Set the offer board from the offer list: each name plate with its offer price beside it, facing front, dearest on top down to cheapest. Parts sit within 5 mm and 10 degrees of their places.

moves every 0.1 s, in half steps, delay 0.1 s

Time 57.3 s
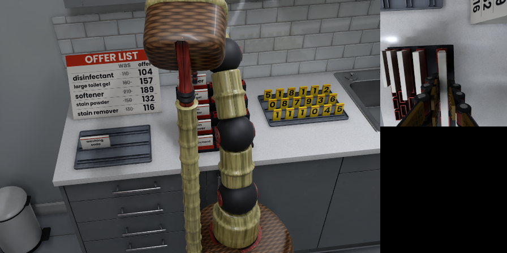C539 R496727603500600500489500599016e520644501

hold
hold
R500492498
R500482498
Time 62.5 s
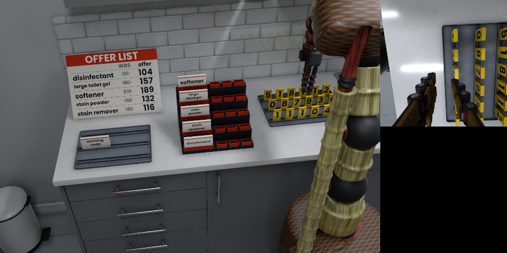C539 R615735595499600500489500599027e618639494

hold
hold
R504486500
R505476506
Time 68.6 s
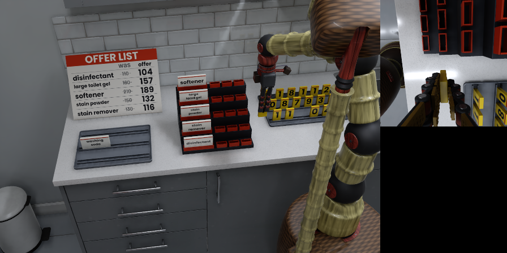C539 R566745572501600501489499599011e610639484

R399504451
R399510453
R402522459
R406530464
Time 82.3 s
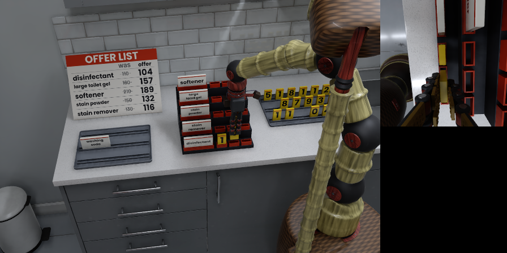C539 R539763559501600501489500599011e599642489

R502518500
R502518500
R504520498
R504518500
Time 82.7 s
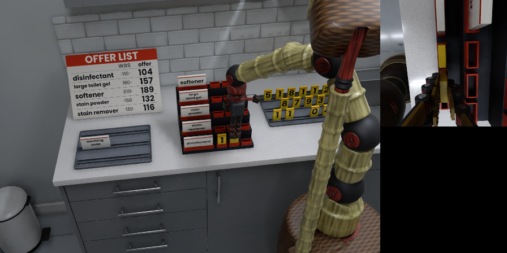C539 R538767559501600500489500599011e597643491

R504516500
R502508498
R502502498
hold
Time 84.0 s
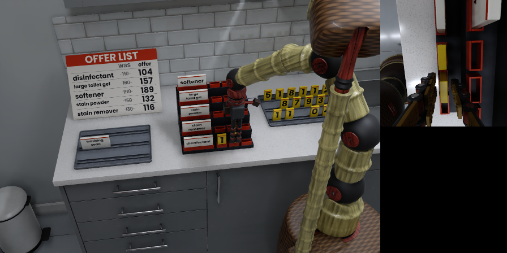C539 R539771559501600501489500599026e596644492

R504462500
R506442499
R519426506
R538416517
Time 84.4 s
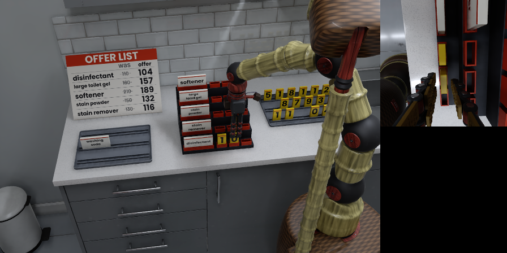C539 R539762559501600501489499599026e598643489

R563422526
R584438536
R596458543
R601472547
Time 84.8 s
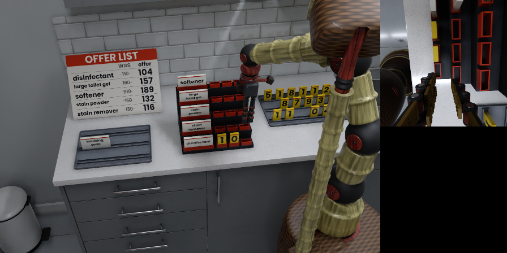C539 R553748565500600501489499599026e606639484

R603482547
R605492547
R607498546
R607500546
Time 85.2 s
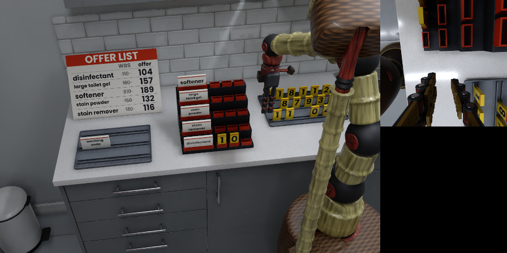C539 R574745575500600500489500599026e611639484

R607502546
R607502546
R605502547
R605500547
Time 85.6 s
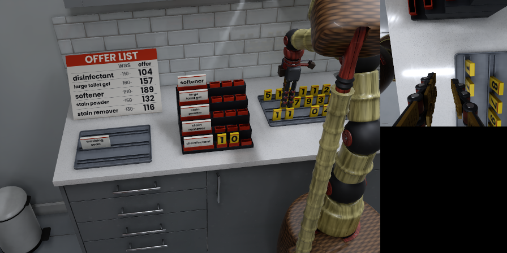C539 R596745585499600500489500599026e614639488

R605502547
R607502546
R605506547
R605512547
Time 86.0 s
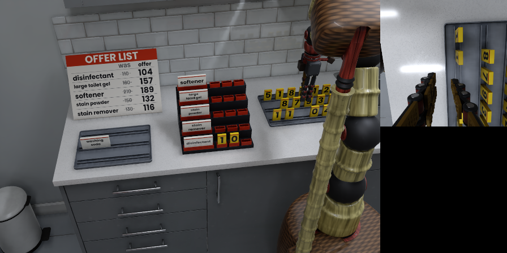C539 R618746595499600500489500599026e618641495

R601520545
R598528541
R588536536
R573542529
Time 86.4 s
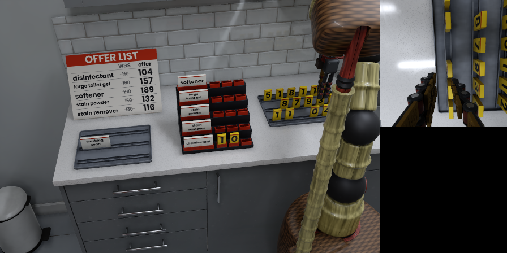C539 R638751604499600499489500599026e624644506

R552544523
R533542513
R519536506
R508524501
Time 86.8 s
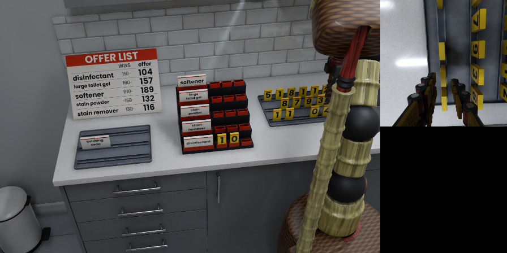C539 R648760609499600500489500599026e628649514

R502512498
hold
hold
hold
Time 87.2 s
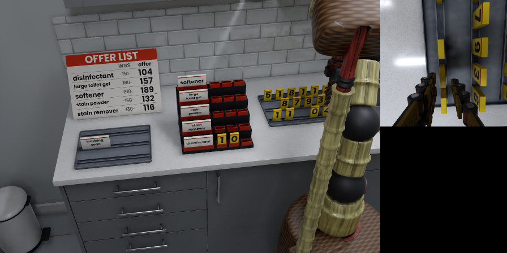C539 R649763609500600500489500599026e629650516

hold
hold
R498496496
hold
R498496496
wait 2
R498504496
R495514494
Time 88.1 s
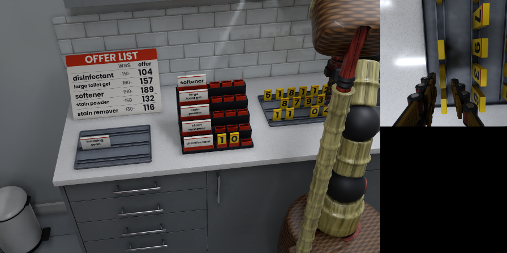C539 R649763609500600500489500599026e629650515

R495528494
R498538496
R498538498
R498530498
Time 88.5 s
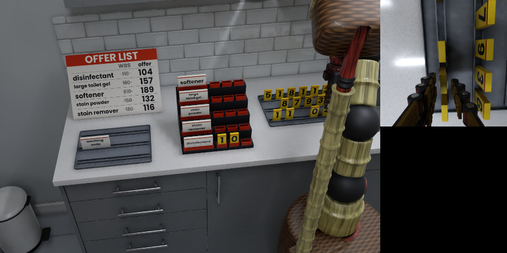C539 R648769609500600500489500599026e629651517

R498518496
R500510496
R500502498
hold
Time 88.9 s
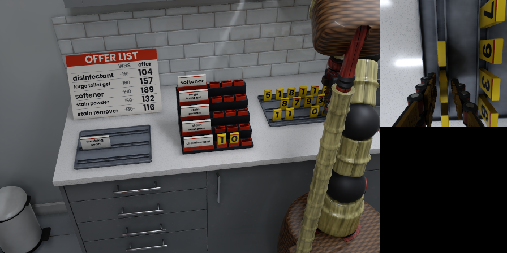C539 R648774609500600500489500599026e629653519

R500496498500500500474
hold
hold
hold
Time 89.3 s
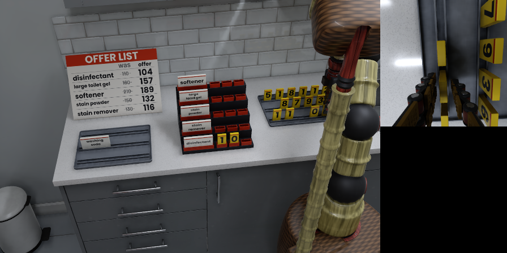C539 R648775609500600500489500599025e629653519

hold
hold
hold
hold
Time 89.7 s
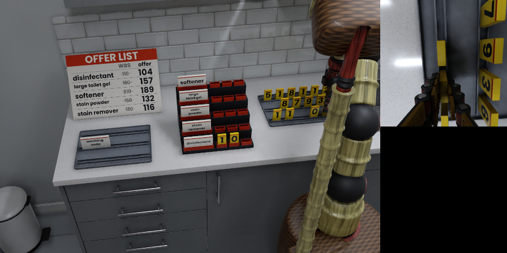C539 R648775609500600500489500599012e629653519

hold
R498486496
R498472496
R498450496
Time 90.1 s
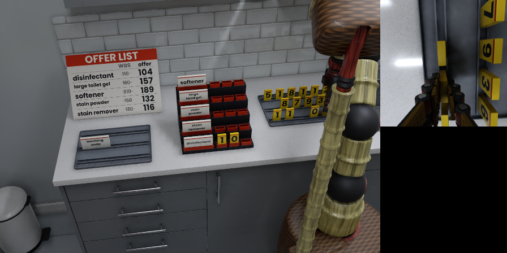C539 R648773609500600500489500599011e629653519

R495430494
R483410490
R466402479
R441414467
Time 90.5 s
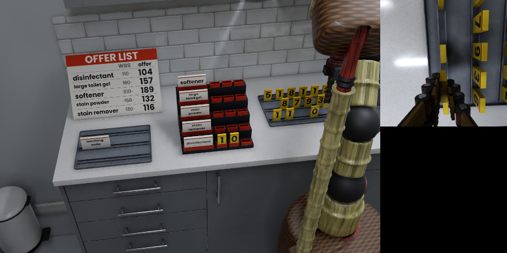C539 R646758608500600500489500599011e628648513

R420436457
R405456453
R401470449
R399482447
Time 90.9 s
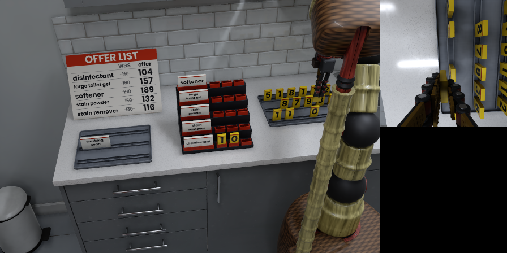C539 R629746599501600501489499599011e622643501

R399490445
R399494445
R397496445
R397498445
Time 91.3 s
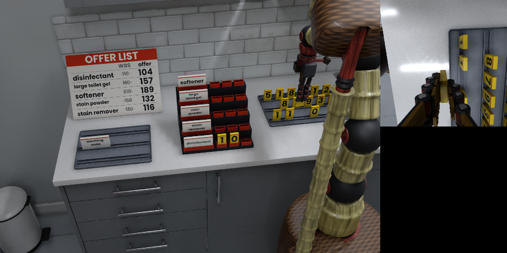C539 R607744588501600501489500599011e617640490

R399500447
R399502447
R399502447
R399506447
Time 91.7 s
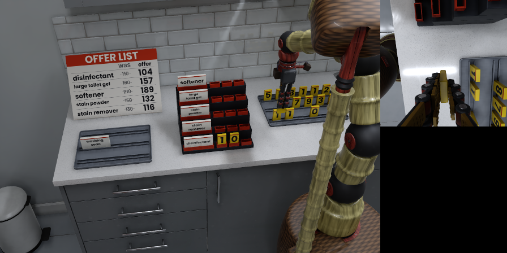C539 R586745578502600501489500599011e614639483

R399510447
R403522449
R409530452
R422540459
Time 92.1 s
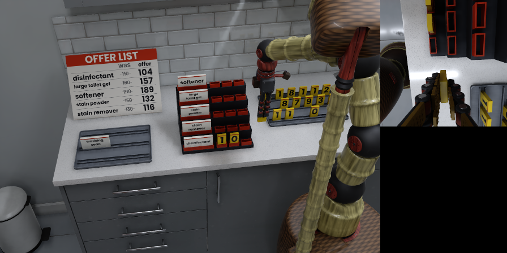C539 R565748567502600501489499599011e611639481

R439544466
R460544476
R476540484
R489530493
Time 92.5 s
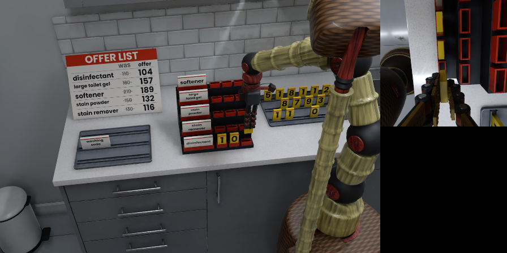C539 R552757561501600501489500599011e606640484

R498520496
R500508498
hold
R502496500
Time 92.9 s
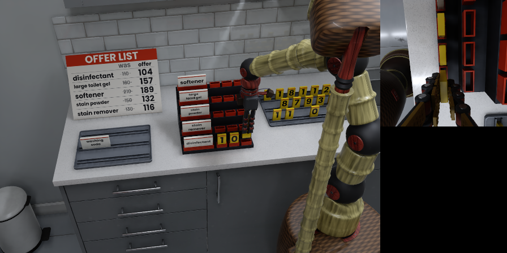C539 R551761560501600500489500599011e605641485

hold
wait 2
R506498499
R506498501
hold
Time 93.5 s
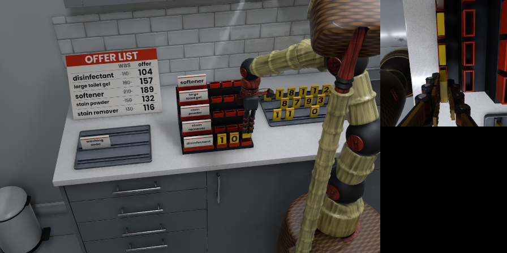C539 R552761561501600500489500599011e605641485

hold
hold
R502506498
R502516498
R502522498
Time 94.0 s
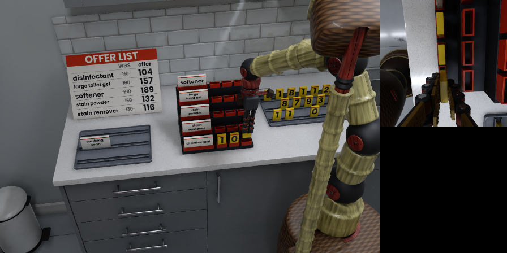C539 R552762561501600500489500599011e604641486

R502520498
R504520498
R504518500
R504518500
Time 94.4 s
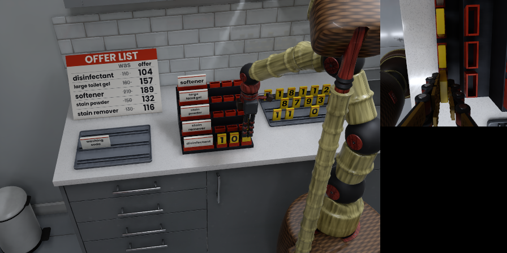C539 R551767561501600500489500599011e603642488

R502516500
R502508498
hold
hold
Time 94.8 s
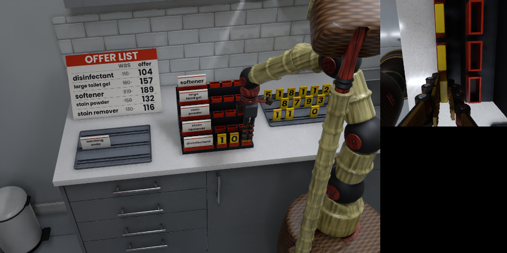C539 R551771561501600500489500599011e602643489

hold
R504498500500498500515
hold
R502498500500500500500
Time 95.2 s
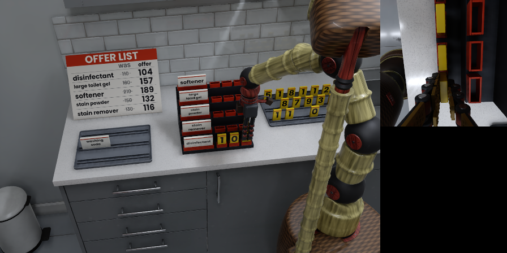C539 R551771561501600500488500599011e602643489

hold
hold
hold
R504496498
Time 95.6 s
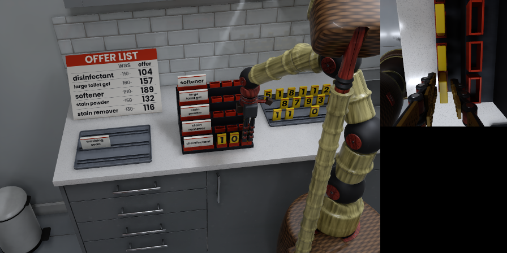C539 R551771561501600500488500599027e602643489

hold
R504492500
R502484500
R502466500
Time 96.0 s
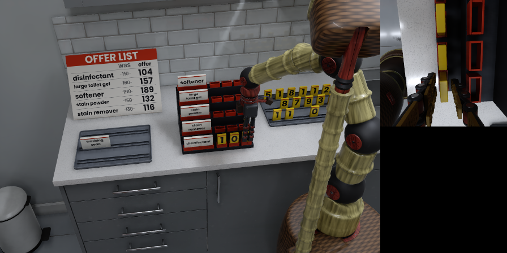C539 R552770561501600500488500599026e602643489

R504446500
R513428509
R524416522
R540422542
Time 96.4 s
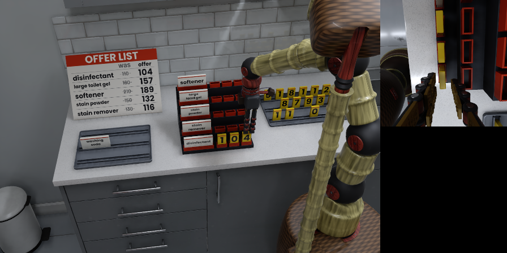C539 R553758562501600501488499599026e605641485

R558442561
R569464572
R575480577
R578492579
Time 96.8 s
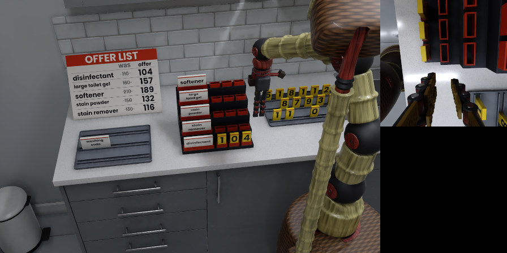C539 R565748575500600500488500599026e608640486

R577504577
R575516575
R571526574
R562536565
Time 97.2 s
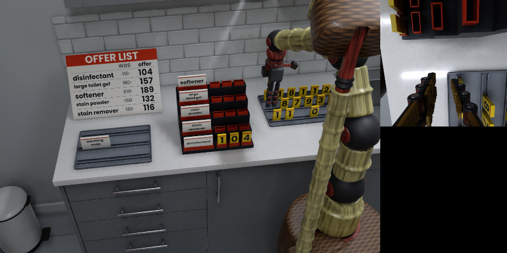C539 R580749591500600499488501599026e609642496

R551544552
R537546535
R524542522
R513532511502500500500
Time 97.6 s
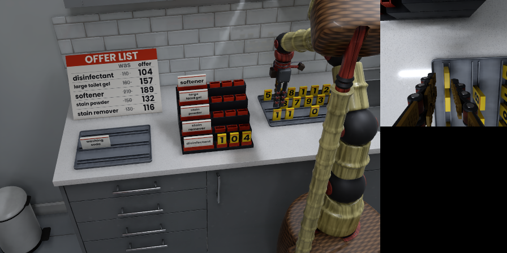C539 R590759601500600499488501599026e610646507

R506522503
R502512498
R502504498
hold
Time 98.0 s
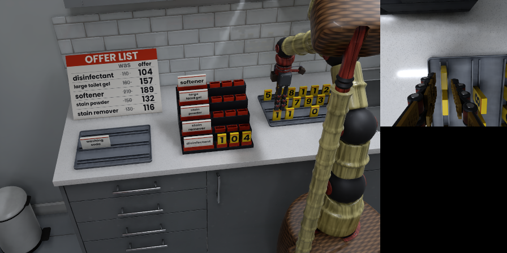C539 R591763602500600500488500599026e610647510

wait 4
R498496496
hold
hold
hold
